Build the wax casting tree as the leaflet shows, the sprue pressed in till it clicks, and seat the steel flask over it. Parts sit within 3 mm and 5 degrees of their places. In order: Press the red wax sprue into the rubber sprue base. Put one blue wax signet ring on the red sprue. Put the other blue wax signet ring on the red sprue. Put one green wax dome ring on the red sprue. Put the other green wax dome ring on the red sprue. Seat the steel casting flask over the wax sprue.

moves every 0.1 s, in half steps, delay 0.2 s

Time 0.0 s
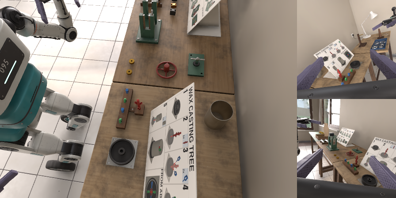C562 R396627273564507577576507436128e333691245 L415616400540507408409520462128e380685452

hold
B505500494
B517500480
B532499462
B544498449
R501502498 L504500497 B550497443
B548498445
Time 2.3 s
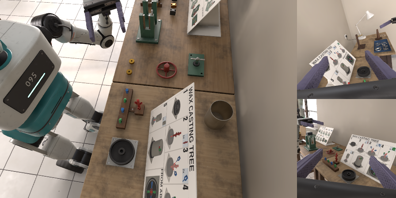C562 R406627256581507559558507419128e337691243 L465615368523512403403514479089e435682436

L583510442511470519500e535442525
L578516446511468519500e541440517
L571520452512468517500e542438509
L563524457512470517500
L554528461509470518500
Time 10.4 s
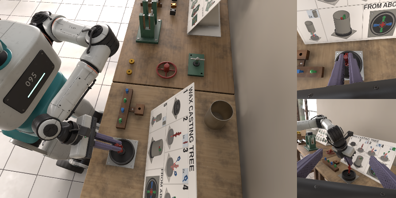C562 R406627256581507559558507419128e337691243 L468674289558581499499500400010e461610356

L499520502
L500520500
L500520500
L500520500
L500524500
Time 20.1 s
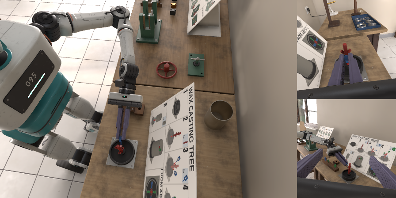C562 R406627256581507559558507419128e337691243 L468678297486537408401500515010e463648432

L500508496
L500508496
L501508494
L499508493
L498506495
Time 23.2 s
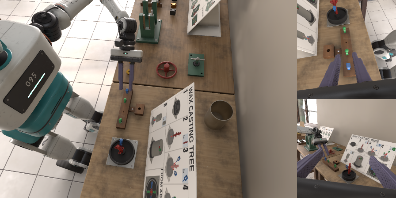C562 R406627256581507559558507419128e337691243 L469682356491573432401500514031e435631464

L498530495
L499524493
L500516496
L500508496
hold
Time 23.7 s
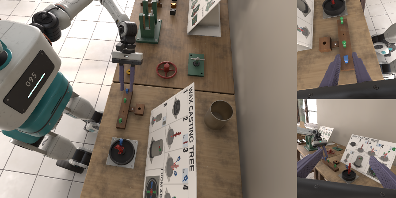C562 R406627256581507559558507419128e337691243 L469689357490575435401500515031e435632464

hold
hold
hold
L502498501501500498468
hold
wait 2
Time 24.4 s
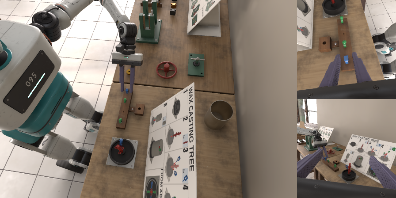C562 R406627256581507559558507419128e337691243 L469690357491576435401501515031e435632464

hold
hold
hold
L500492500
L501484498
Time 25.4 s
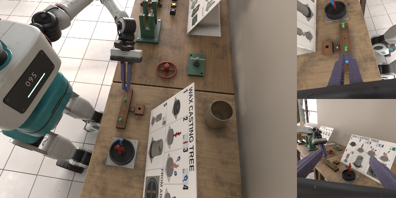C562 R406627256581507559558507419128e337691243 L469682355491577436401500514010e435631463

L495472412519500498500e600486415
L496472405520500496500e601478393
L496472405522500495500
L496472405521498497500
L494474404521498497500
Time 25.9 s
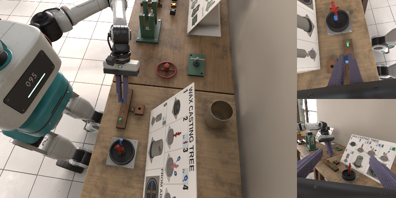C562 R406627256581507559558507419128e337691243 L468674333492587451401500515010e458628443

L494472404520500496500
L494472404520500496500
L494474404520500494500
L494476404522500495500
L494482404521500497500
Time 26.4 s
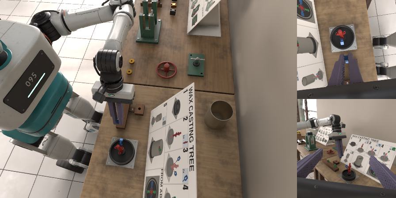C562 R406627256581507559558507419128e337691243 L466666307495595470401499514010e473617405

L494494404520500496500
L497512412518500495500
L497532426515502496500
L499552451509502495500
L500566476504500497500
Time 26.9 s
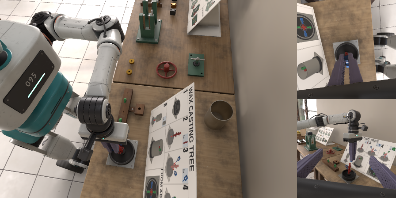C562 R406627256581507559558507419128e337691243 L465665282498600491401499514010e466609365

L502558496501500498500
L503540508
L502524510500500500500
L501514507
L501506503
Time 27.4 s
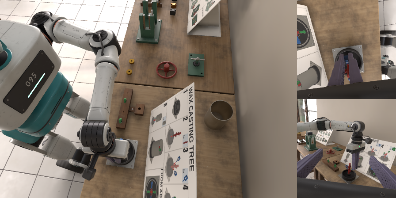C562 R406627256581507559558507419128e337691243 L465679278500600495401501514010e462615356

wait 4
L499500502
L498502504
L500504504
L499504506
L499506506
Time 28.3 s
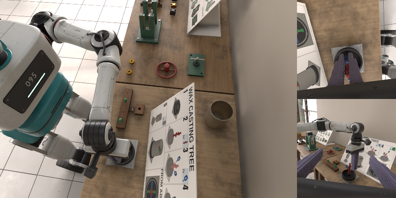C562 R406627256581507559558507419128e337691243 L465680279500600495401500514010e463616358

L502506505
L502508505
L501508507
L501506507
L500506504
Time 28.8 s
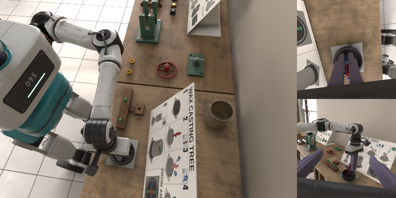C562 R406627256581507559558507419128e337691243 L465682280499600495401500514010e464617359

hold
hold
L501502503502500501521
hold
hold
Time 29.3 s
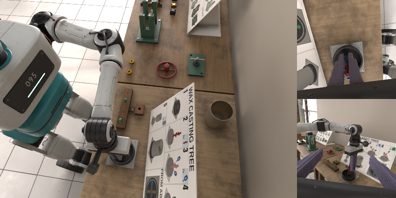C562 R406627256581507559558507419128e337691243 L465683281500600495401500514010e465617360

L499502502500500500500
L500502500
hold
L500498500
L500490500
L500478500
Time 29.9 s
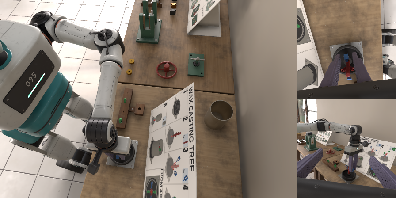C562 R406627256581507559558507419128e337691243 L465683282499600495401500514031e465617360

L500462500
L499448502
L499446511497500501500
L500450524493500501500
L499466548484500501500e530482581
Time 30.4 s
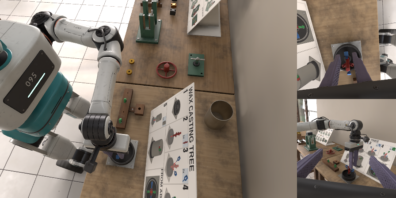C562 R406627256581507559558507419128e337691243 L465675282499600495401500514031e464613360

L499484568476500504500
L497500582473500505500
L497514587472502507500
L496528584472502507500
L496544580475500506500
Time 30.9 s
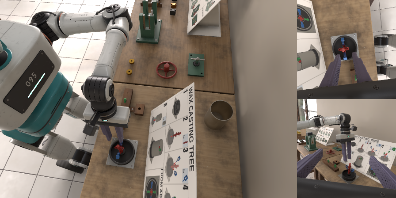C562 R406627256581507559558507419128e337691243 L465668297498597478401501514031e472612386

L496552573478500505500
L495552566478502505500
L496550547485502504500
L497546525492500503500
L499542506496500503500
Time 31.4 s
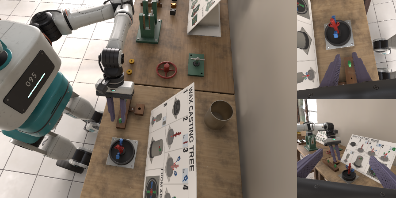C562 R406627256581507559558507419128e337691243 L464679318494589454401500515031e470627423

L499536497
L499526493500500500500
L498516495
L499508497
L500502500
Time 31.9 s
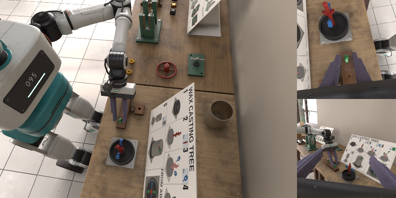C562 R406627256581507559558507419128e337691243 L463689320492587451401500515031e467634429

hold
hold
hold
L503500499500498500468
hold
hold
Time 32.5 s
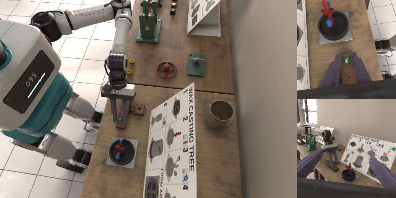C562 R406627256581507559558507419128e337691243 L463690320492587451401500515031e467634428

hold
hold
hold
L500498500
L500492500
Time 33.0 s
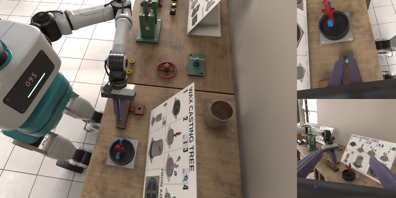C562 R406627256581507559558507419128e337691243 L464690320493587451401500514010e467634428

L500482500
L498470499501502498500
L498460499501504498500e503476493
L496460494504510497500e509470486
L495464487505518494500
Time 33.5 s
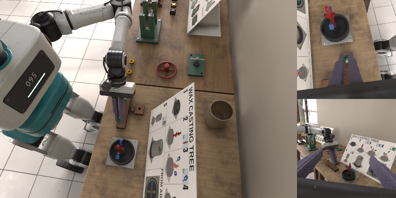C562 R406627256581507559558507419128e337691243 L463685320493587451401500515010e468632428

L494472480509524491500
L491476476510530489500
L490478475509534486500
L491478476509534486500
L493480477509532486500
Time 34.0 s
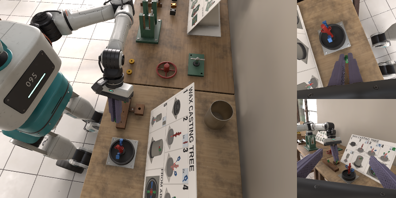C562 R406627256581507559558507419128e337691243 L462677315490591459407506537010e471625419

L493480477509532486500
L491478476510532487500
L491478476510534487500
L494478475509534486500
L494480475509532486500
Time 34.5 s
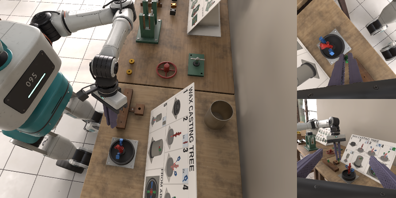C562 R406627256581507559558507419128e337692243 L459671308490595471425512565010e474619404

L493486477509532486500
L492492479509532486500
L492498479509532486500
L492502479510534487500
L494504480511534485500
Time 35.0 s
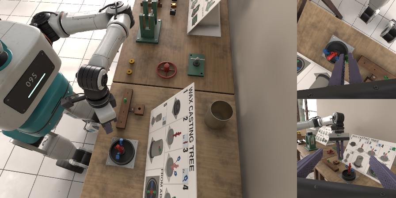C562 R406627256581507559558507419128e337692243 L457667302495598482451514586010e473613389

L494504480509532485500
L494504480509532486500
L494504480509534486500
L494504480509534486500
L494504480509532486500
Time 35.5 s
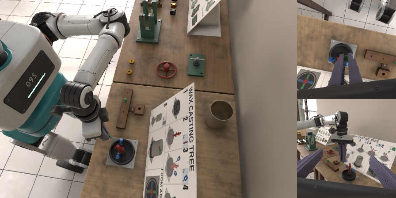C562 R406627256581507559558507419128e337692243 L456668296504600492483509598010e470610376

L496506480510530489500
L501508483507526490500
L506514487503516493500
L511518492502508496500
L511516496
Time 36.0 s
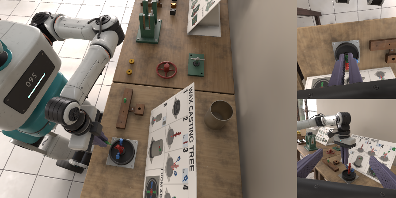C562 R406627256581507559558507419128e337692243 L455669291513599497512501599010e466609366

L507510499
L504504500
hold
hold
hold
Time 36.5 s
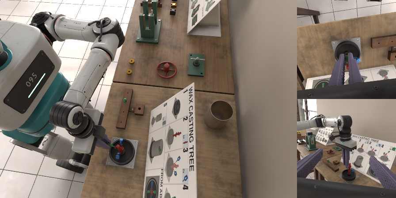C562 R406627256581507559558507419128e337692243 L457672290514599498514501599010e465610365

hold
L502502501
hold
L503504499500502500500
L504506500
L504508500
L505508498
L505508498
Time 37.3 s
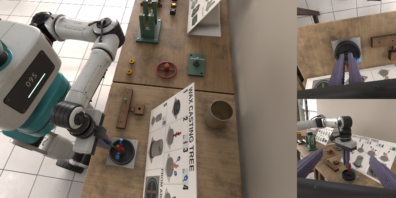C562 R406627256581507559558507419128e337692243 L458673290514599497515500599010e466611365

L505508498
L504506500
L504506500
L504504500
hold
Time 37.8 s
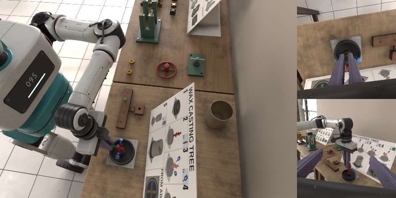C562 R406627256581507559558507419128e337692243 L459675290514599497515500599010e466612365

hold
L502502501500500500522
hold
hold
hold
hold
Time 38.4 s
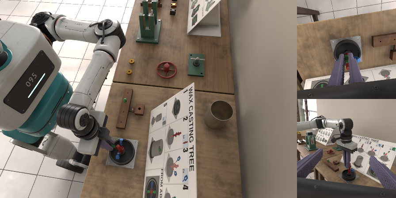C562 R406627256581507559558507419128e337692243 L459676290514599497515501599022e466612365

hold
L498498499
L498490499
L497480501
L497468505499498502500
L498460510498492504500
L500470520494484508500
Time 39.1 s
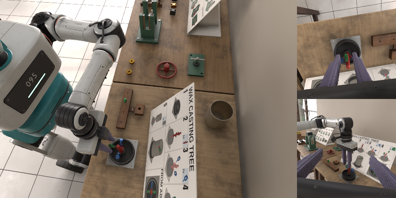C562 R406627256581507559558507419128e337692243 L459674290514599497515501599032e466611365

L503486530492478512500
L506496538491474515500
L505500540489470515500
L505504542489470515500
L505506540490470517500
